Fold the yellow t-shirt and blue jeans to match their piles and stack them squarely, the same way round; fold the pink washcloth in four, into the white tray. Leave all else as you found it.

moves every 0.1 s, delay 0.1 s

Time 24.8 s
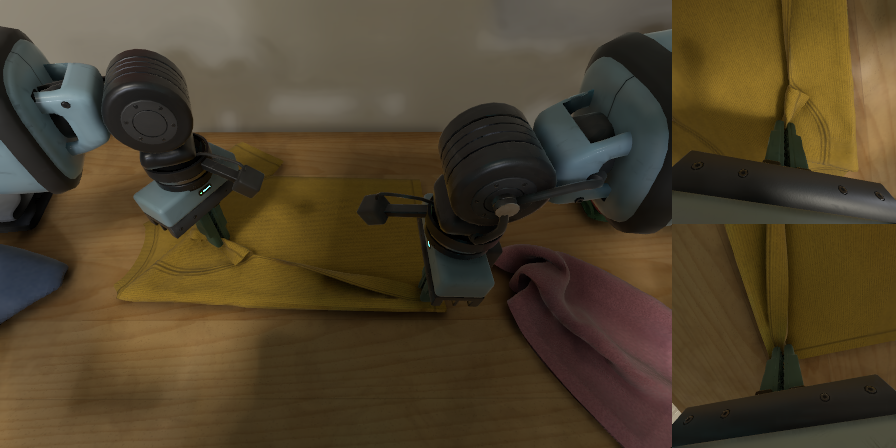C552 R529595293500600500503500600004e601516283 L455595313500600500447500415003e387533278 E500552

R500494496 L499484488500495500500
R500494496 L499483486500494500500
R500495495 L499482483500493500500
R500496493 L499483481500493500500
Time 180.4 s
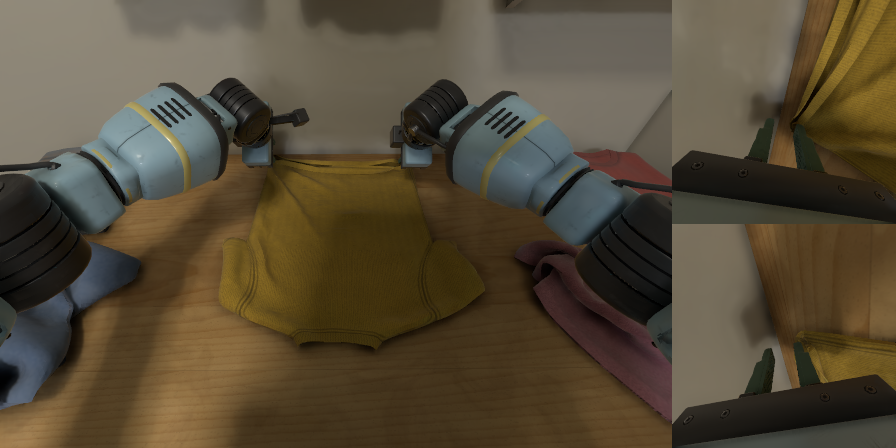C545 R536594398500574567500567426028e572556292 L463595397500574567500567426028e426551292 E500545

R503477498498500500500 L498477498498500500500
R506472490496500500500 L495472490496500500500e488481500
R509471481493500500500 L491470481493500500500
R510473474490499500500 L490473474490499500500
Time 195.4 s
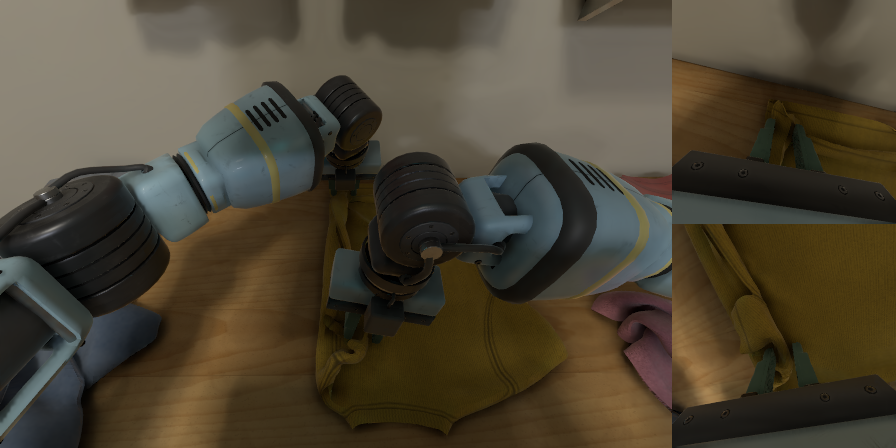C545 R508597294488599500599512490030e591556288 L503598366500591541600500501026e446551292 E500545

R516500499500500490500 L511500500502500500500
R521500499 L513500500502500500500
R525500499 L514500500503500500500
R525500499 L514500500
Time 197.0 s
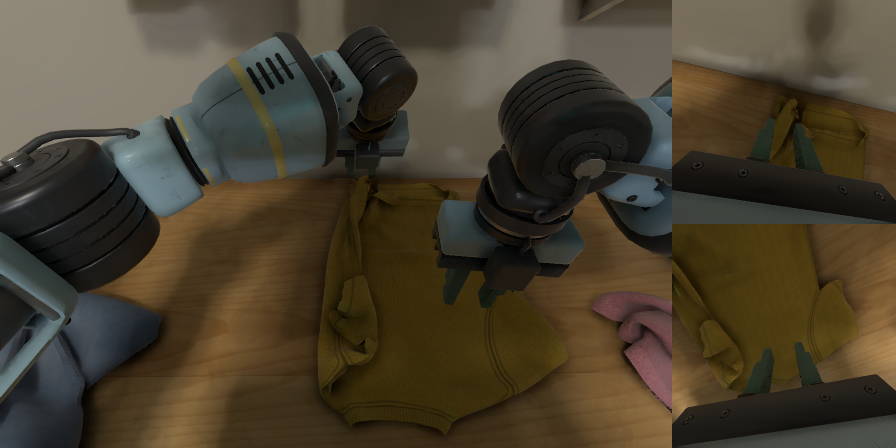C545 R539581298499600503600501490030e611540279 L508581359499589546600500501026e446543292 E500545

R526493514503500500500 L473491479495500500500
R526493514503500499500 L474492479495500500500
R525493513502500499500 L475493480495500500500
R523493512502500500497 L476493482495500500503
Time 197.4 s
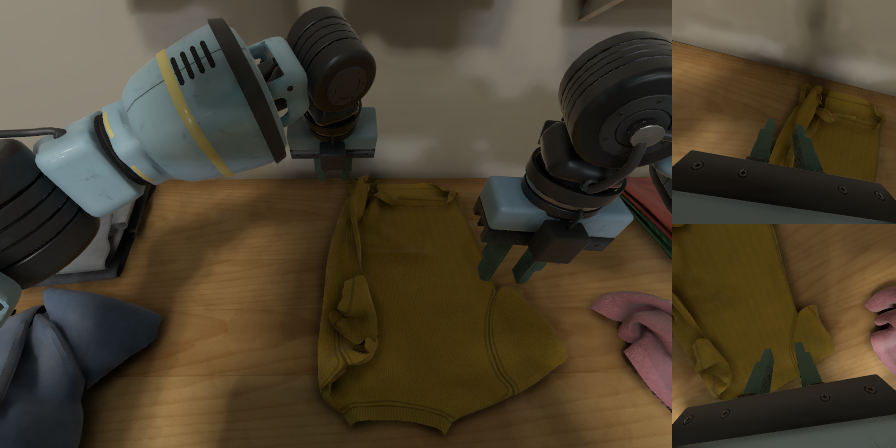C545 R550578305500600507600501490030e618539273 L496577350500592540600500501026e431544293 E500545

R519494511 L479494484496500501500
R515496508501500500500 L484494487497500501500
R509498505501500500500 L491497493498500500500
hold
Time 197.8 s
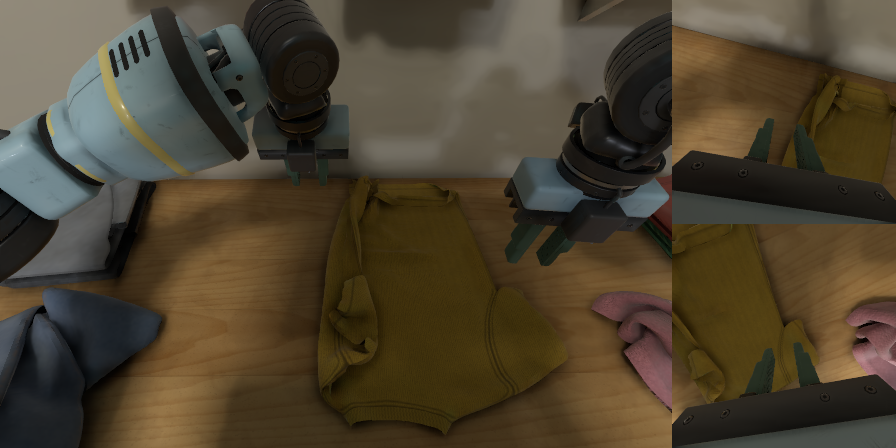C545 R558575309500600508600501490027e623539268 L488574344499594535600500501029e422544292 E500545

R500500500
hold
hold
hold
R493500499500496500500
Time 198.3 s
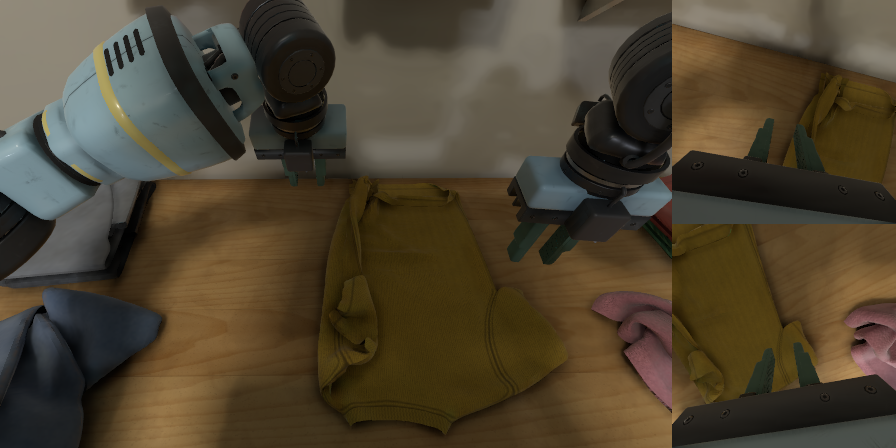C545 R558575309500600509600501490027e623539268 L488574343499594535600500501029e421544291 E500545

R487500499499492499500
R483500499499489499500
R481500498499488500500
R479501497499487500500
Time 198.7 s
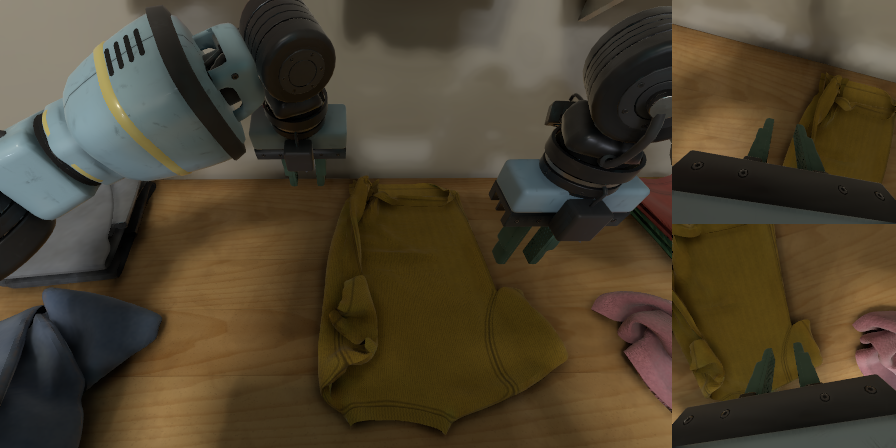C545 R552575308499600508600500503027e620539271 L488574343499594535600500501029e422544291 E500545

R478501498499485499503
R477501498498484499500e483497514
R476501497498483499500e484497513
R476501497499483499500e481498513 Le498496500
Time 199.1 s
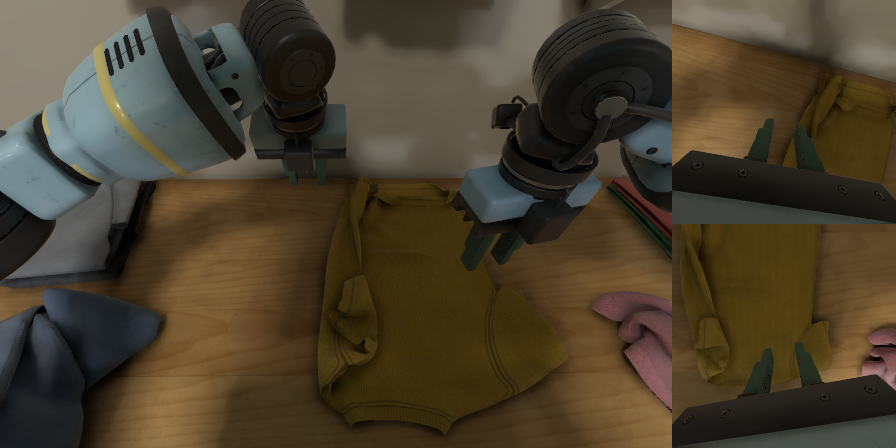C545 R542576307499600505597500526030e613539277 L488574343499594535600500501029e422544291 E500545

R476501497499483499500
R480500498499485500500
R485501498498489500500
R488500499499490500500
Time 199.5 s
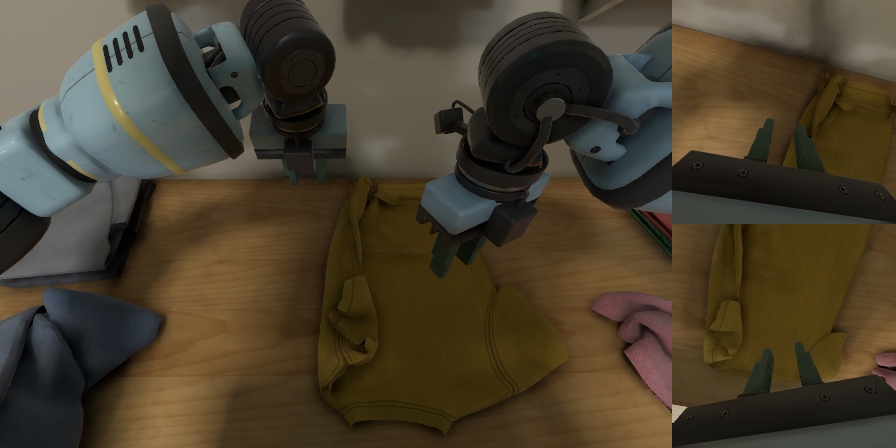C545 R533576306499600503588499548030e605538282 L488574343500594535600500501029e421543291 E500545

R488501498499490500500e490493505
R488501498499491500500e490486504
R488500499499490499500
R488500499499490499500
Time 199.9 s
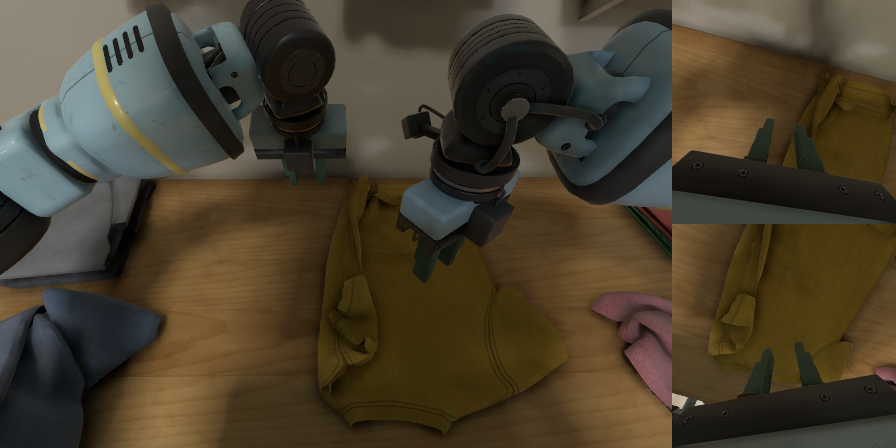C545 R528576305500600501579499561030e601535285 L488574344499594535600500501029e421543291 E500545

R488501498499490500500
R489502498500490500500
R489501498500490500503
R489501499500491500500
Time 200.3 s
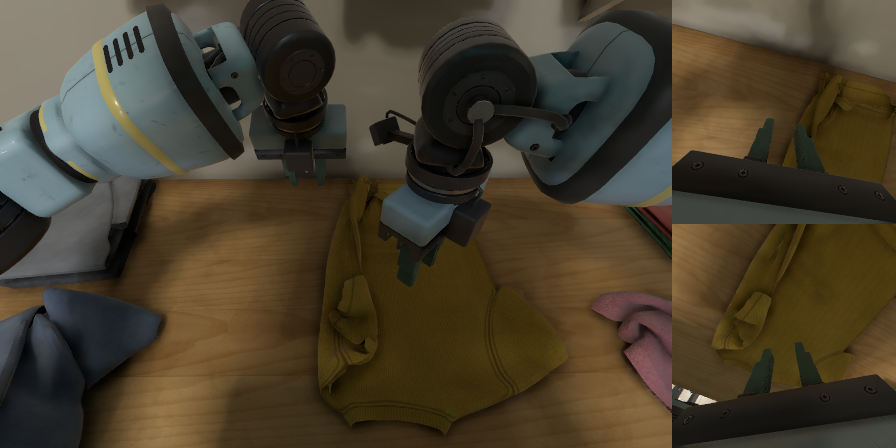C545 R522577305500600501569499572031e596535287 L488574343499594535600500501029e421543291 E500545

R488501499500490500500
R488501498500490500500
R489501498500490500500
R490502499500491500500
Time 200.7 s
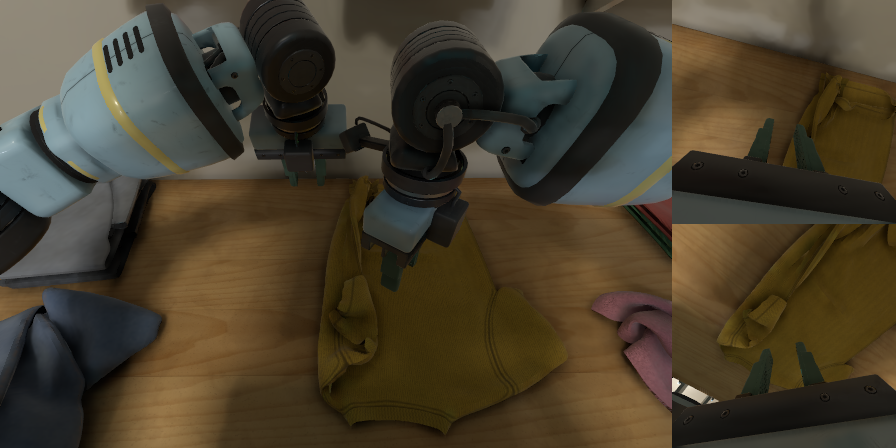C545 R517577304501600500557499582033e592535289 L488574343499594535600500501029e421543291 E500545

R489502499500490501500
R485503498500486501500
R482504497500483500500
R480505495500482500500
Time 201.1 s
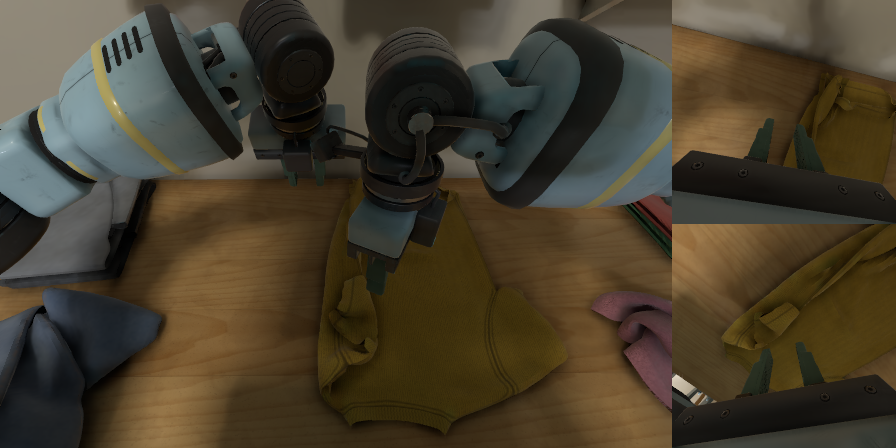C545 R512578304499600500543500590033e587536290 L487574343500594535600500500029e421543291 E500545

R479507493500479498503
R480508492502477496500
R481509491503476493500
R482510490504476491500 L505501502495491506500
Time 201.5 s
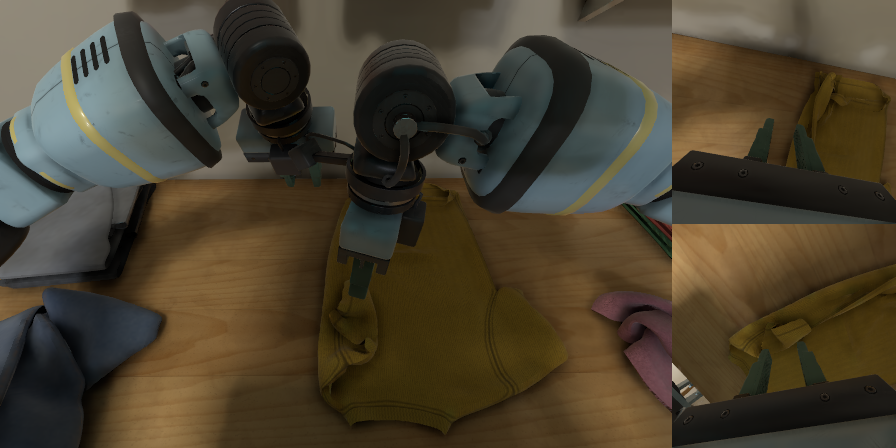C545 R506581304491600497526505597036e585540291 L487574343508592538600495492029e416545290 E500545

R483513489505476489500
R485519488506478487500
R487524487506481486500e466494508
R490521487
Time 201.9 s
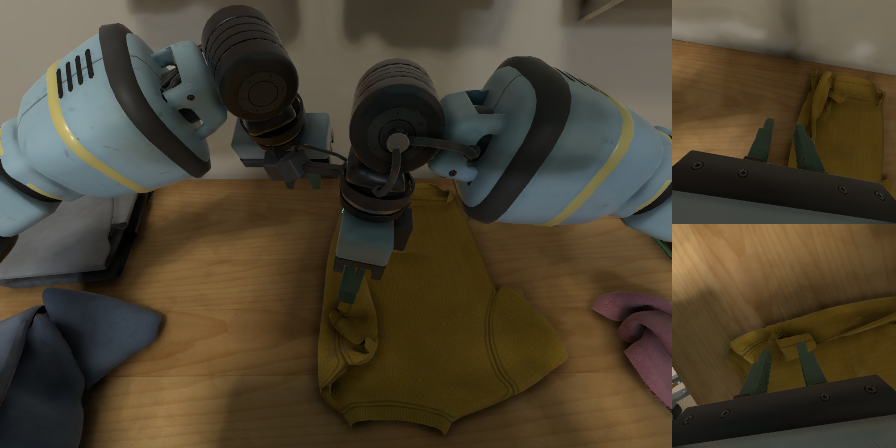C545 R502584304484599496513506599036e584543291 L487575343512590541599493487029e413546289 E500545

R493516486
hold
hold
R498503487508488480500
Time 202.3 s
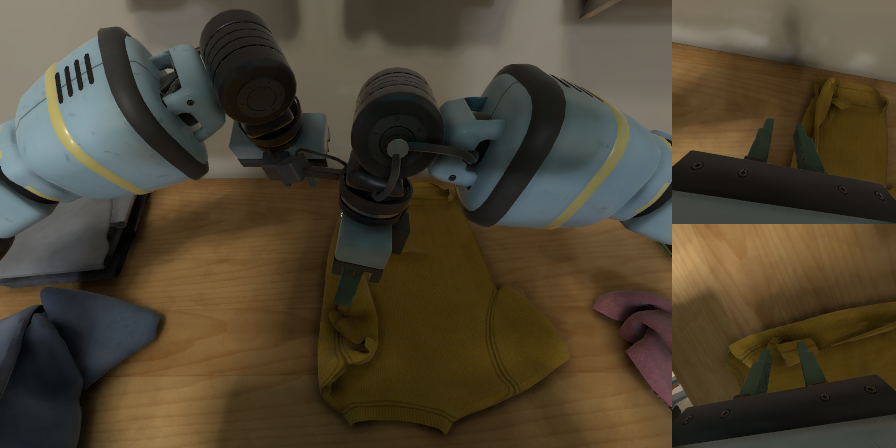C545 R502585304483598495512508599036e585544291 L485575344510589544599494489029e412546289 E500545

R501495488507491480500
R503493491507495481500
R505494494506499482500
R508495496504503483500
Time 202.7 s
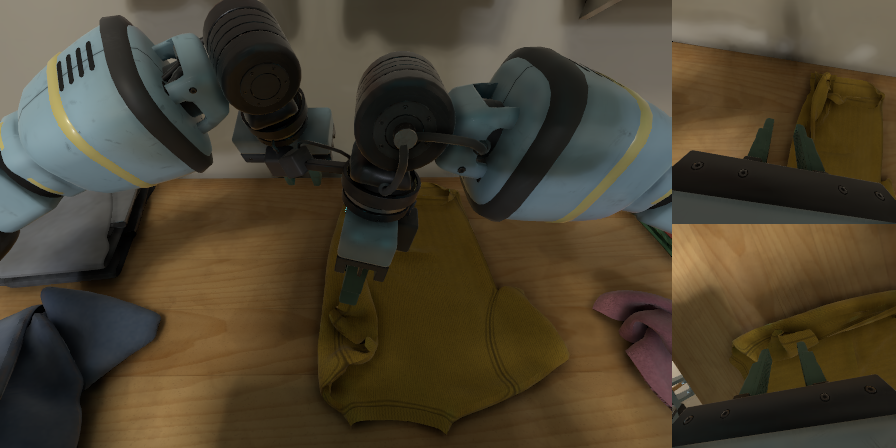C545 R504581303486599497518506598036e585541291 L487573343511591540599494488029e413545290 E500545

R510496497503506485500
R512496498503508487500
R514495500502510488500
R516496502501512490500
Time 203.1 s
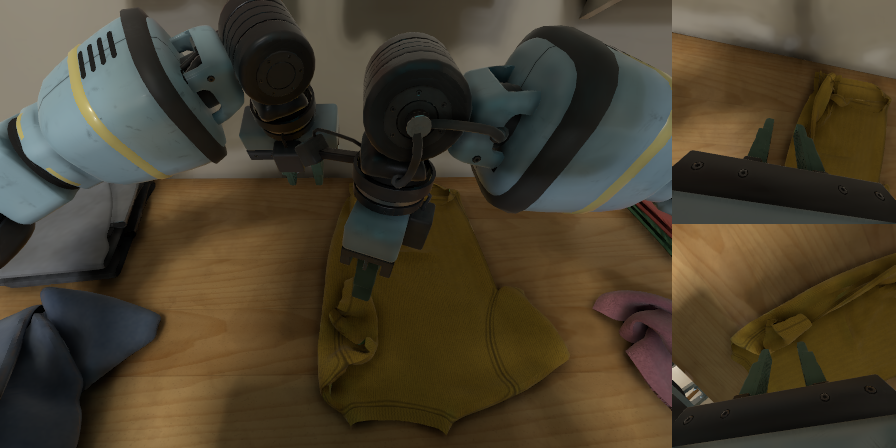C545 R509578302493600499535503594036e587538290 L488574343506593536600496494029e417544290 E500545

R517497502500513493500
R518497502500514495500
R518497503500515497497
R516498503500514498500
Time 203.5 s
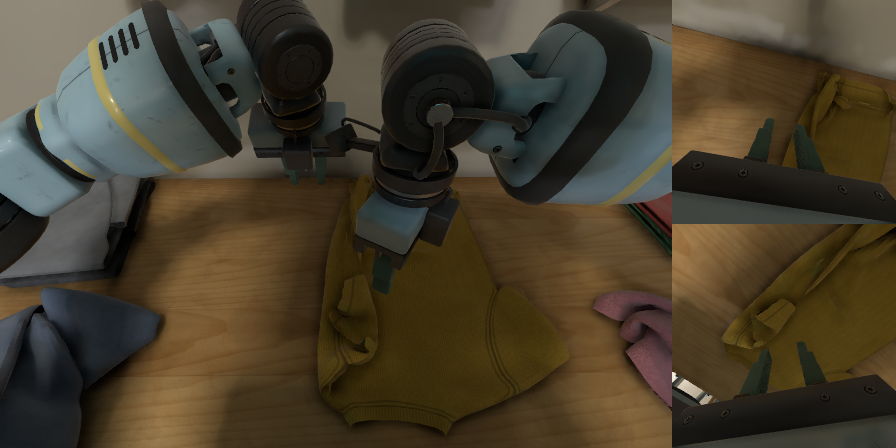C545 R516577303499600500554500584036e590535289 L488574343500594534600500500029e421543291 E500545

R514498502500513500500
R513499502500511500500
R511500502500509500500
R506500501500505500500
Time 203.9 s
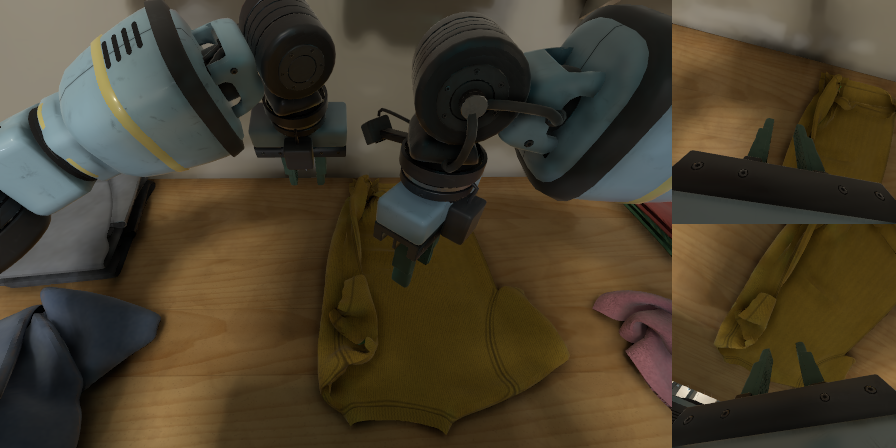C545 R522576304500600500569500573033e595535287 L488574343500594534600500501029e421542291 E500545

hold
hold
R498500500500498500500 L492498497499502500500
R496500499500496500500 L484497493497504501500
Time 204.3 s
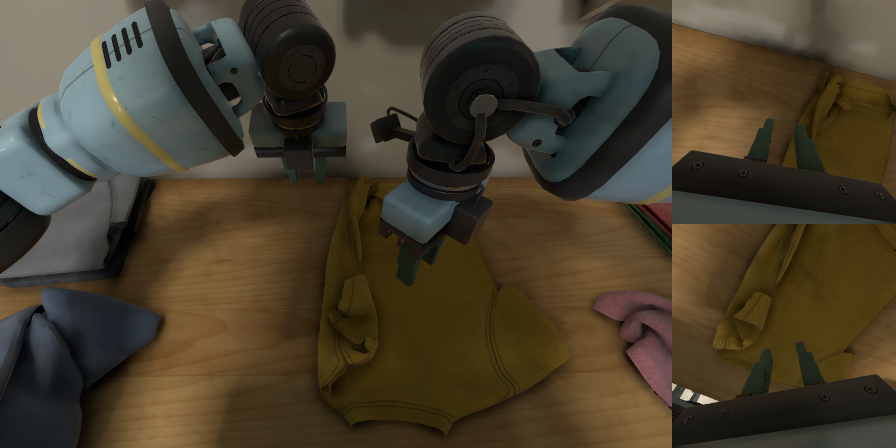C545 R523576305500600500570500571033e596535287 L488573343500594534600500500029e421542291 E500545

R493501499500494500500 L478496491496505501500
R492501499500493500503 L476496489495506501500
R492502498500492500500 L474495488495506502500
R491502498500492500500 L473495487494507502500e476492492
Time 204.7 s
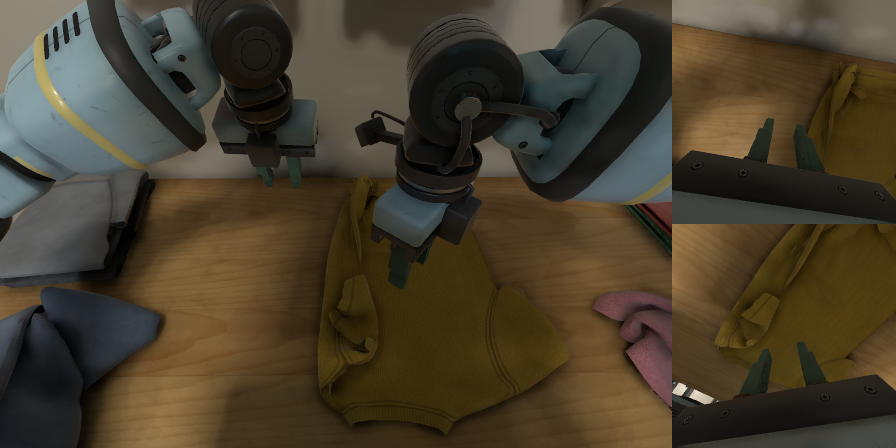C545 R520576304500600500563500577036e594535288 L478572339501596528600502492029e414543290 E500545

R490502498500492500500 L472495485494507502500e473487490
R488502498500491500500 L472494484494507502500e475484490
R486504498500487500500 L474495483493508502500e476489489
R484504498500484500503 L475495482493508502500e478491489
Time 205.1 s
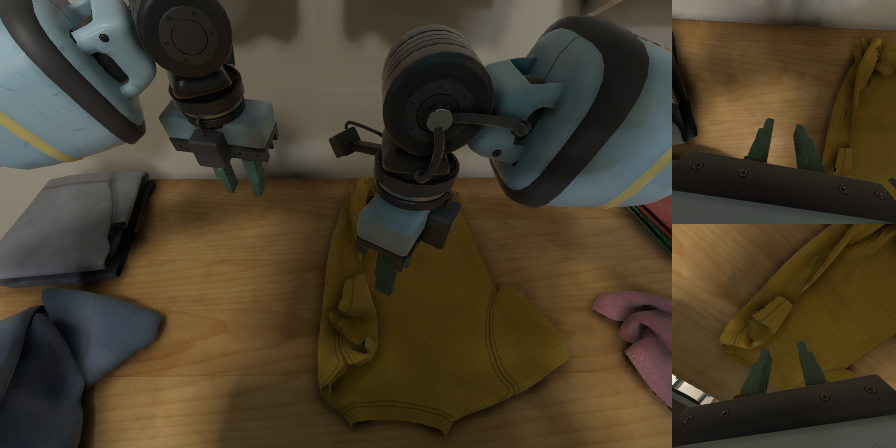C545 R515578303500600500552500585036e590536289 L466570332500598519598504481029e403538286 E500545

R481505498500483500500 L475496481494507501500e477489487
R479507497500483500500 L477496480496507501500e476486485
R479508497500483500500 L478495479497506500500e476490484
R482511497500482500503 L479497478496506500500
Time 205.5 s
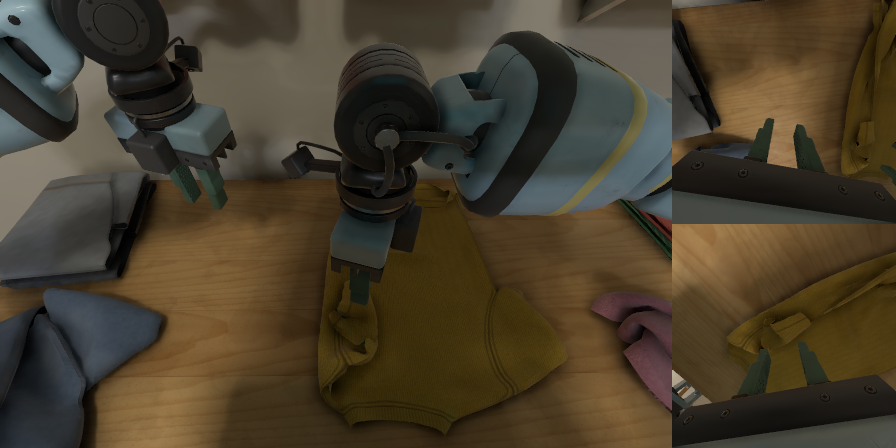C545 R507581302500600500528500596039e583537292 L455568324500599512595503470029e392534280 E500545

R486510499500483500500 L480496478496506501500
R490511499500485500500 L481497478497505501500
R494511499500490501500 L483497479497505500500
R497512499500496501500 L484497478497506501500e483494485
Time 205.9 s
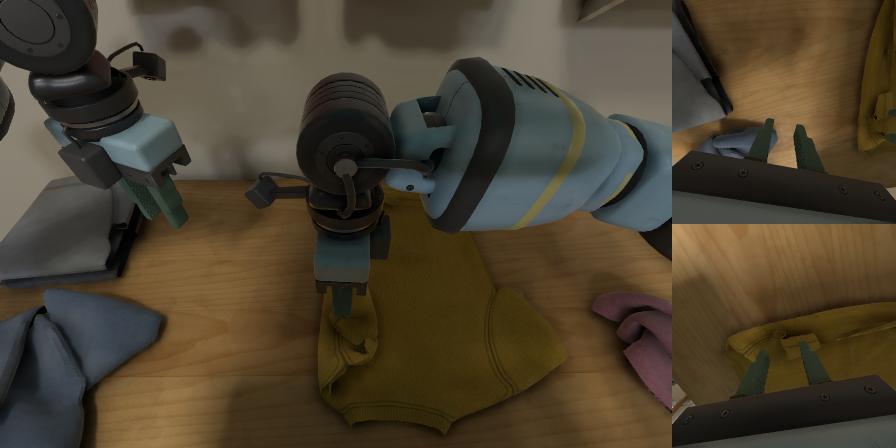C545 R501586302500600500504500600042e576540293 L447567314501600507592502462029e383534273 E500545

R498513500500498500500 L486497479497505501500e486489483
R499513500 L488498480497504500500e487493486
R499513500 L490499482497504500500
R499513500500499500500 L492499483498504500500
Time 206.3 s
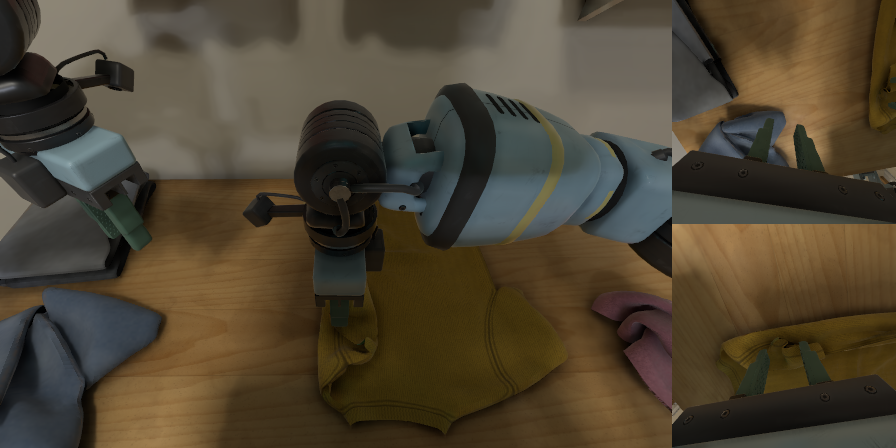C545 R500591301500600500501500600042e576543293 L441566305500600502589501455029e377531267 E500545

R499513500 L493499484498504501500
R500511500 L495499487498503501500
L497499493
L499500498
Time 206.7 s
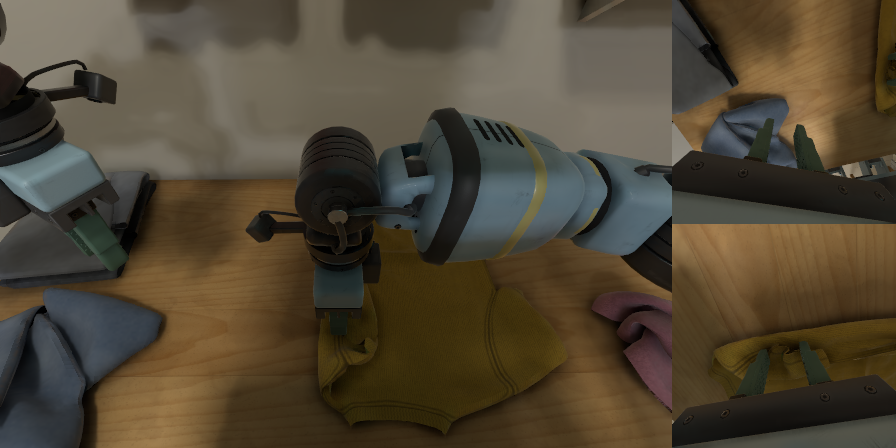C545 R500597301500600500500500600042e576546293 L438565299500600500587500450029e373531263 E500545

hold
R500500500
R500500500500500500490
hold
hold
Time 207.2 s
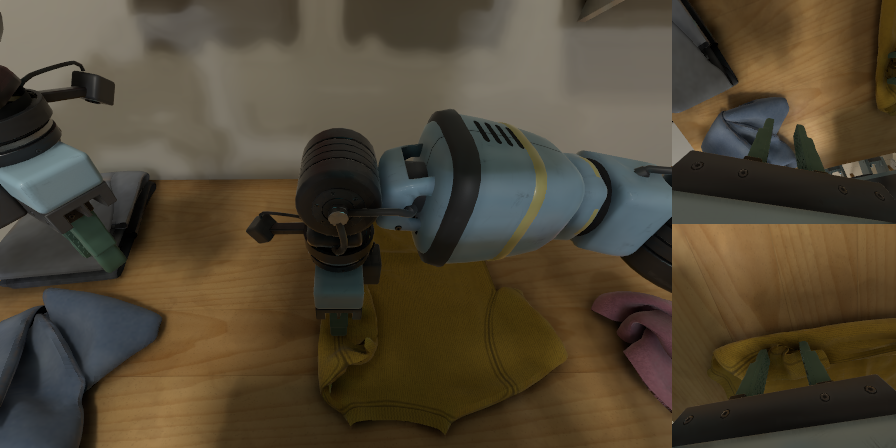C545 R500596301500600500500500600039e576546293 L438565298500600500587500450029e373531263 E500545

R500500500500500500497
hold
hold
R500500500500500500490
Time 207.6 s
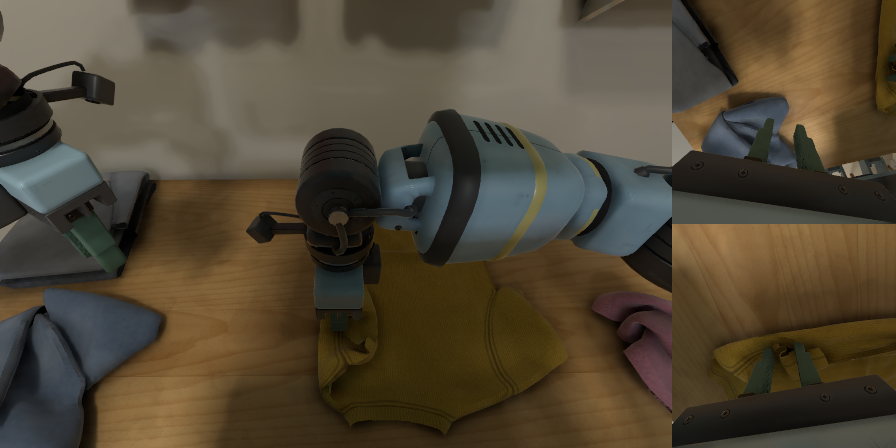C545 R500596301500600500500500600029e576546293 L438565298500600500587500450029e373531263 E500545

R500500500500500500490
hold
hold
R500500500500500500490
hold
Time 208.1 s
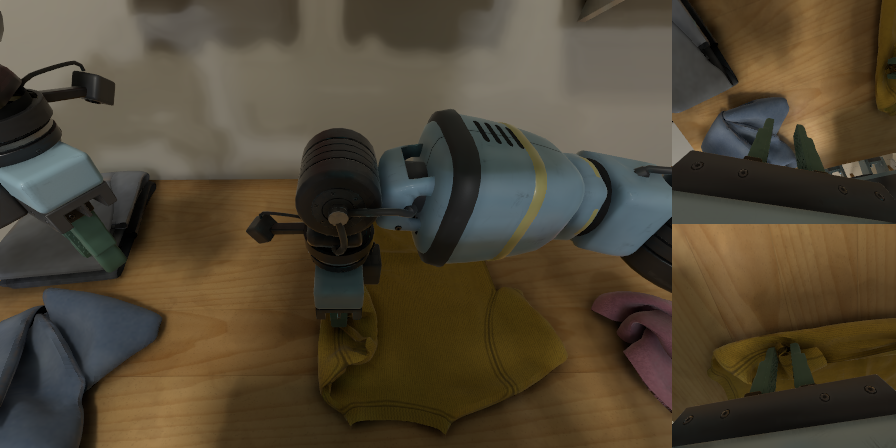C545 R500596301500600500500500600019e576546293 L438565298500600500587500450029e373531263 E500545

hold
hold
R500500500500500500495
hold
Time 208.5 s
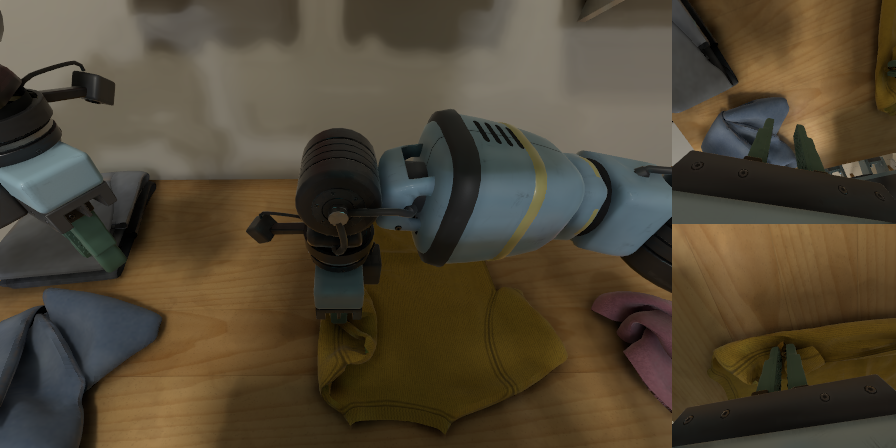C545 R500596301500600500500500600009e576546293 L438565298500600500587500450029e373531263 E500545

hold
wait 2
R500500500500500500490
hold
hold
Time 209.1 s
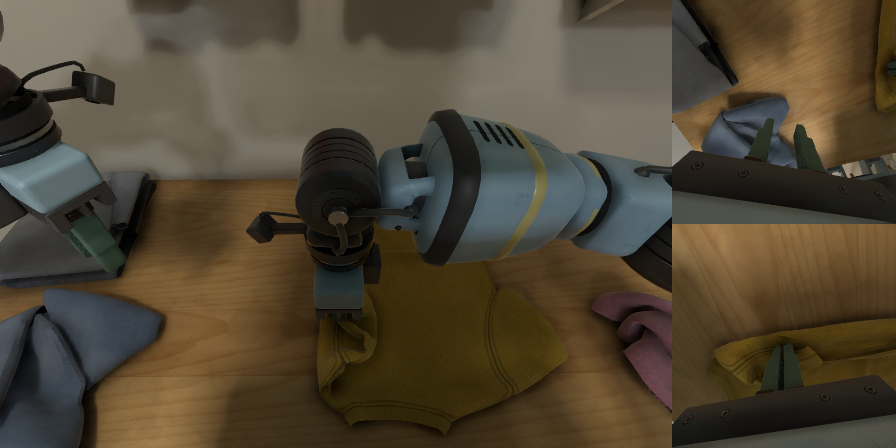C545 R500596301500600500500500600003e576546293 L438565298500600500587500450029e373531263 E500545

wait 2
R501496500500500504500
R503492500500500507500
R505490499500500509500
R506489498500500510500
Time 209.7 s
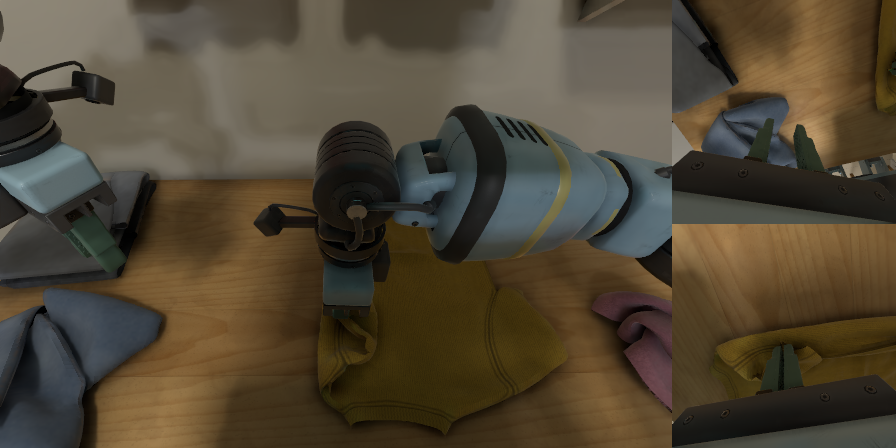C545 R501594301494600500500500600003e579546292 L438565298500600500587500450029e373531263 E500545

R509489498500500510500
R512489498500500511500
R515490498500500512500
R517492497500500512500
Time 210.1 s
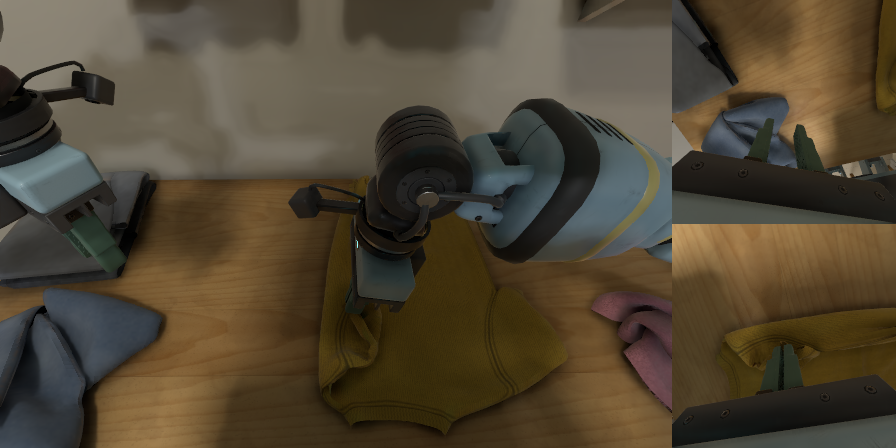C545 R505589300477597500500500600003e591548289 L438565298500600500587500450029e373531263 E500545

R518495497500500513500e537507481
R520497497500500513500
R521499496500500513500
R520502496500500513500
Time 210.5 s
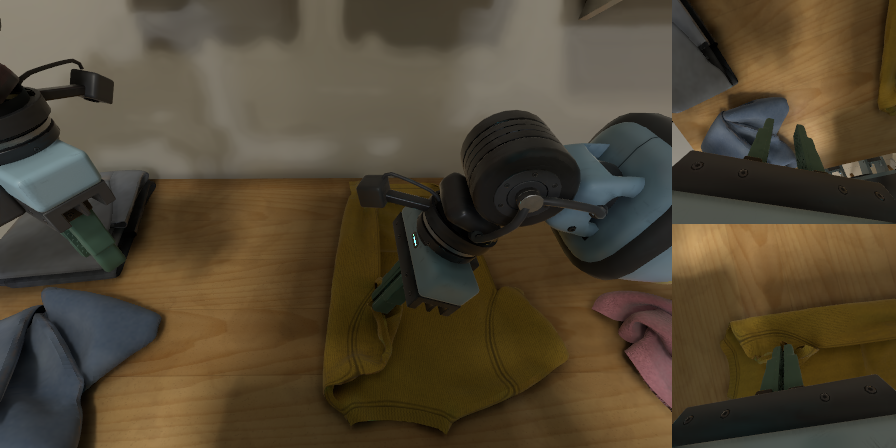C545 R514587299459591501500499600003e607551281 L438565298500600500587500450029e373531263 E500545

R519506497499500513500
R517507497499500513500
R515509498500500512500
R513511498500500512500
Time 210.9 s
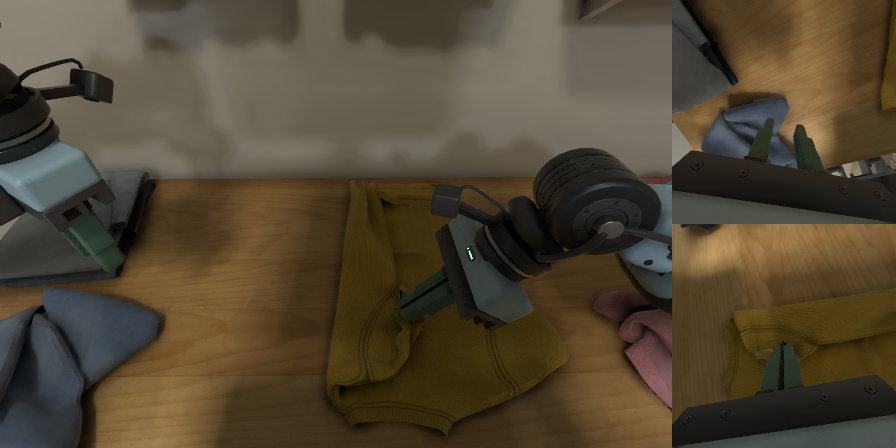C545 R522589297442581500500500600003e621557268 L438565298500600500587500450029e373531263 E500545

R510511498500500511500
R507511499500500510500
R505511500500500509500
R503509500500500508500
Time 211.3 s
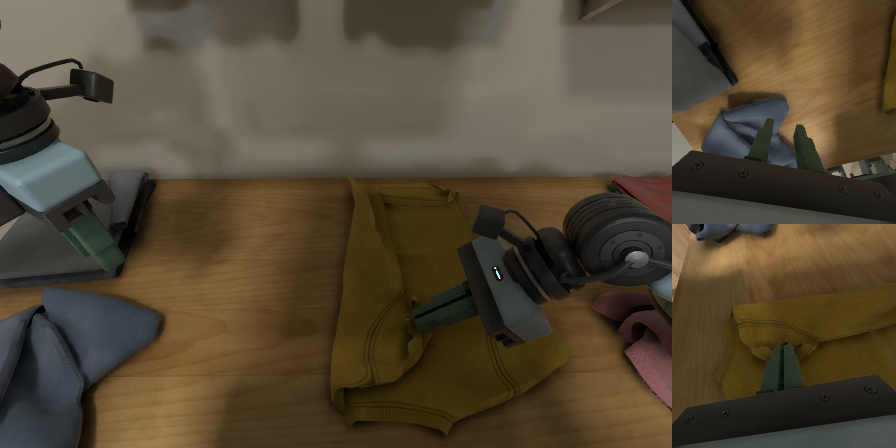C545 R526594297430571500500500600003e629562257 L438565298500600500587500450029e373531263 E500545

R502506500
hold
hold
hold
L508501506501499500500
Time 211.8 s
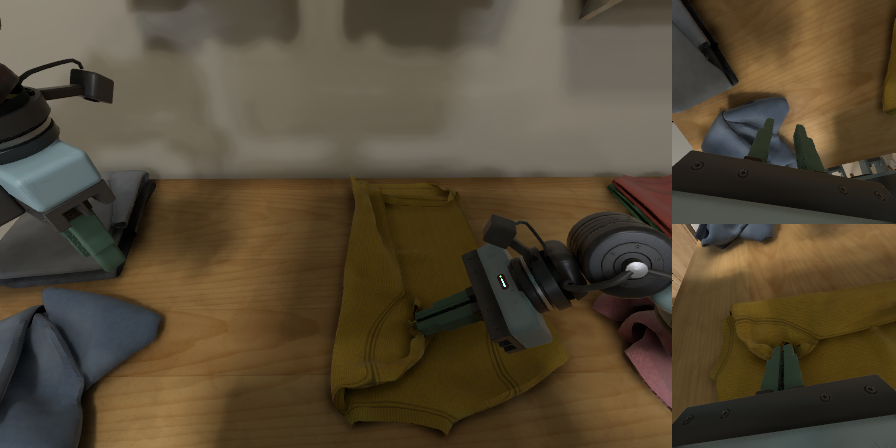C545 R527596297426567500500500600003e631563254 L438565298500600500587500450029e373531263 E500545

L516502513503497499500
L520503518503495499500
L522504520504494499503e517496516
L525505522505494499500
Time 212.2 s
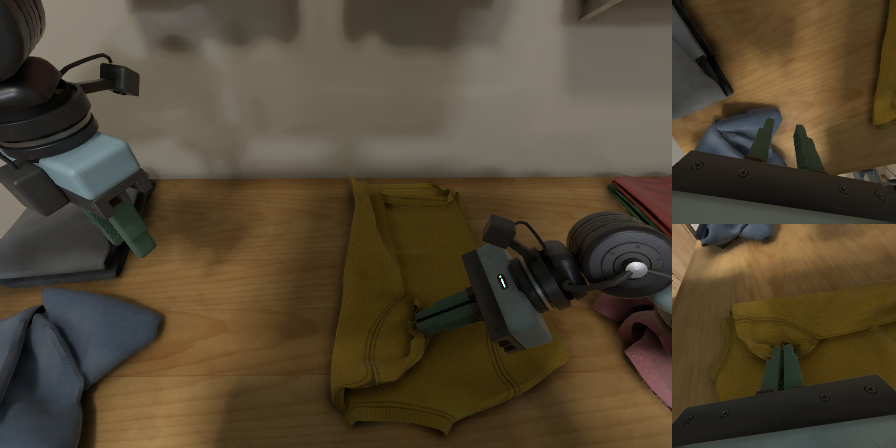C545 R527596297426567500500500600003e631563254 L445566304500600503589501455030e377531267 E500545

L527505524505493499500
L529507525505493499500
L531507527505493499500
L533507528506492499500
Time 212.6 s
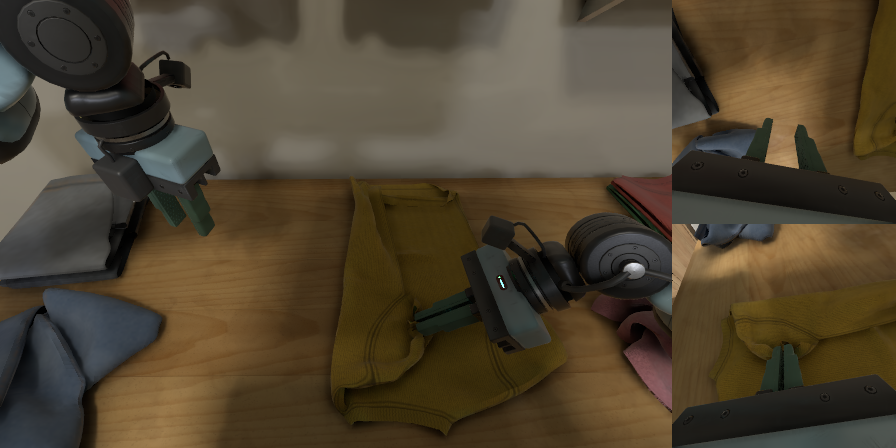C545 R527597297426567500500500600003e631564254 L457569315501599511594503465032e387531275 E500545

L534508528506491499503
L534509529506491499500e533497517
L534509530506492499500
L535508530507492498500
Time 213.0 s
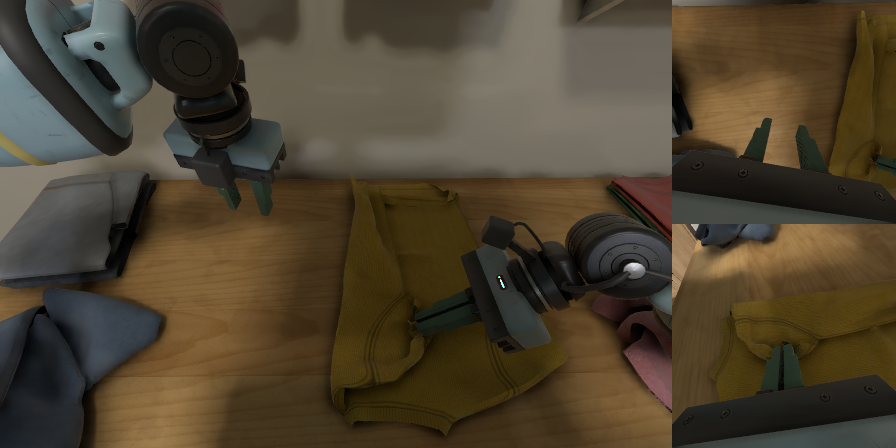C545 R527596297426567500500500600003e631564254 L472573328500598519597504478035e401531284 E500545

L536509530506492498504
L537508532505493498500
L537508532505493498500
L536509531505493498500
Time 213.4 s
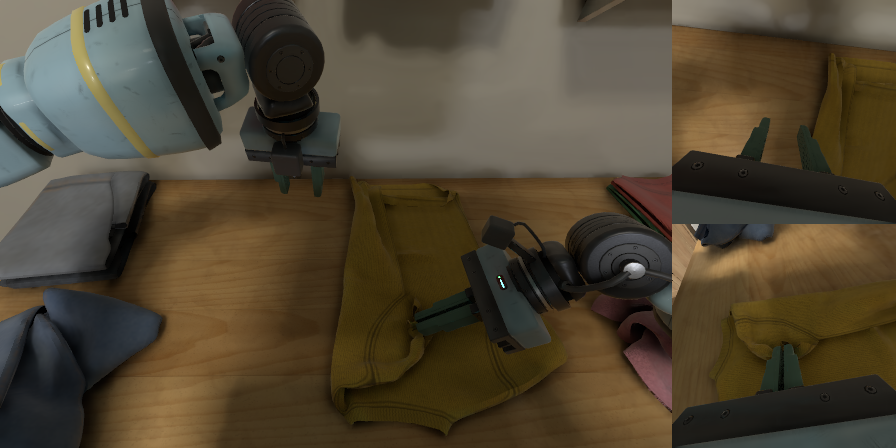C545 R527597297426567500500500600003e631564254 L488576342500596527599503489039e417532290 E500545

L535509530505494497503
L531510527504495497500
L527511523504495498500
L522511519504495498500e530502499
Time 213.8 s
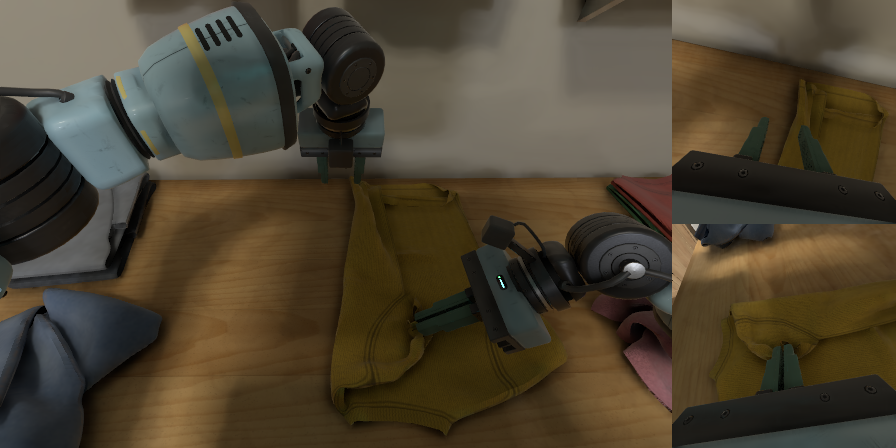C545 R527597297426567500500500600003e631564254 L502581354500595533600500499042e436535293 E500545

L518512515504495498500
L513514511
L509516507501498500500
L504510504501499500500
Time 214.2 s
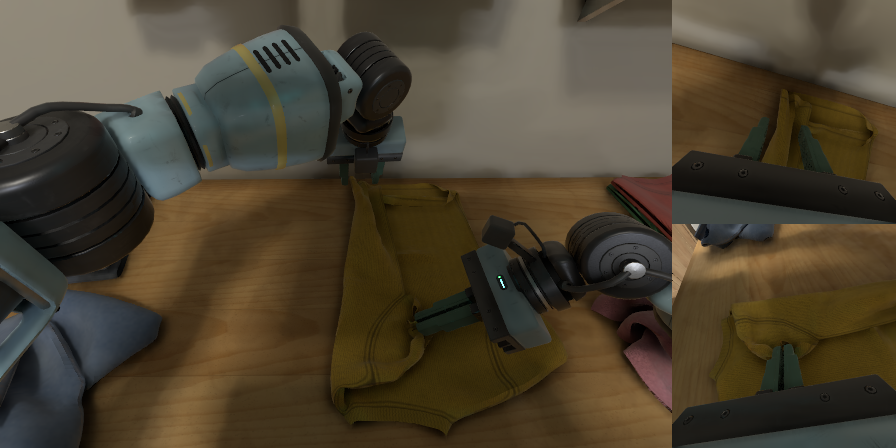C545 R527596297426567500500500600003e631564254 L509586360500593537600498504042e448537292 E500545

hold
hold
hold
L500503501
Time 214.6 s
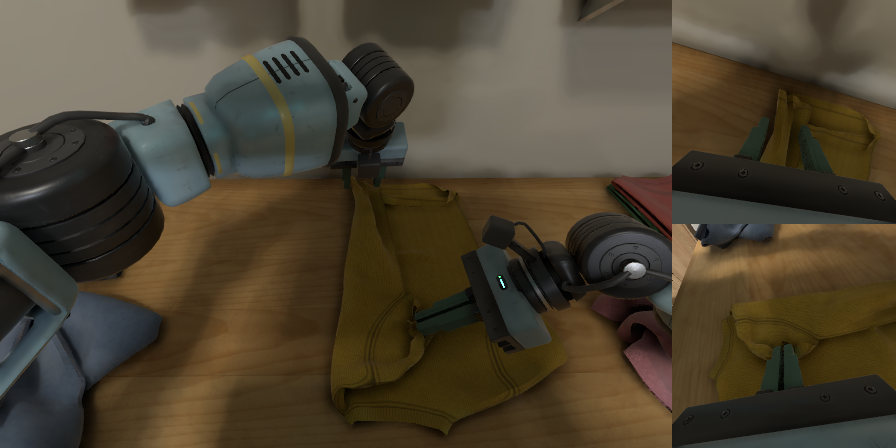C545 R527596297426567500500500600003e631564254 L510588360500593537600498505042e450539292 E500545

L500506501
L501510502
L501511503
L500512502
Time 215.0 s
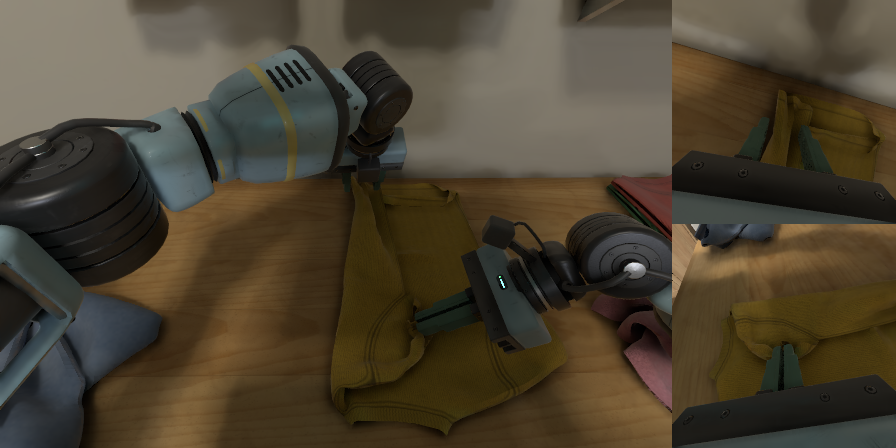C545 R527596297426567500500500600003e631564254 L510591361500593537600498505042e450540292 E500545

L500512502
L500510502
L501508501
hold
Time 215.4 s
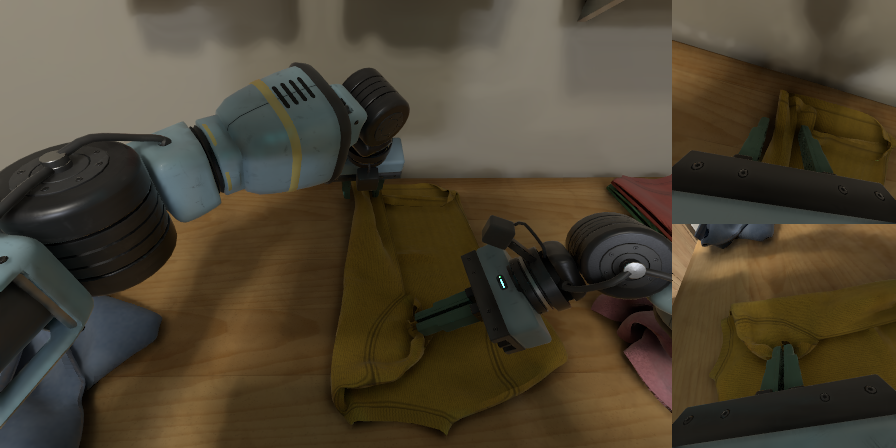C545 R527596297426567500500500600003e631564254 L510596362500593537600498505042e451543292 E500545

hold
hold
L500500501500500500489
hold
L500500500
